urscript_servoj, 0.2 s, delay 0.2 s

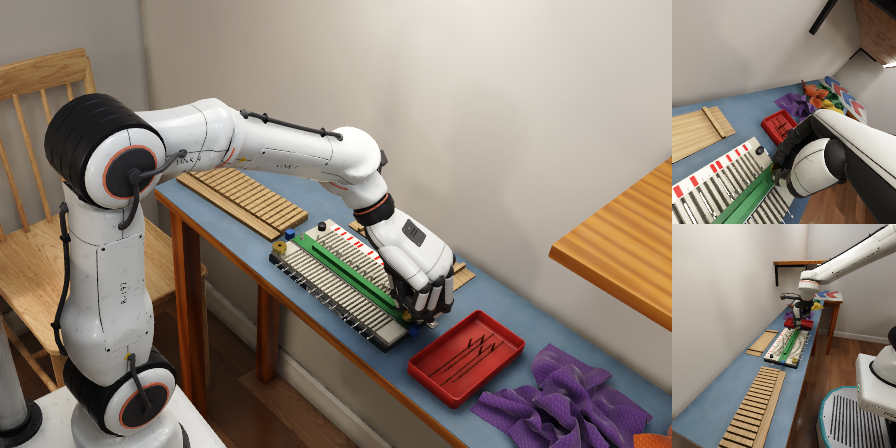R joints -4 -3 122 -61 62 75, 540 -84 60, 1 0 -100, 45 -89 1, 9, tips 21 51 177, 33 81 178, 9 81 177, -14 57 94, -30 55 85. Torso joints 340. Base. Camera -182 -648 936, 53 57 -62, 77 -63 8
servoj([-0.0653, -0.0497, 2.1270, -1.0600, 1.0894, 1.3115])
rq_move(239)
set_thumb([0.021, 0.051, 0.177])
set_index([0.033, 0.081, 0.178])
set_middle([0.009, 0.081, 0.177])
set_ring([-0.014, 0.057, 0.094])
set_little([-0.030, 0.055, 0.085])
set_torso([0.340])
set_base([0.000, 0.000, 0.0000])

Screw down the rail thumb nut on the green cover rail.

servoj([-0.0945, 0.2544, 1.7744, -1.1155, 1.7693, 1.6631])
rq_move(238)
set_thumb([0.022, 0.051, 0.176])
set_index([0.034, 0.082, 0.178])
set_middle([0.009, 0.082, 0.178])
set_base([0.000, 0.000, 0.0004])
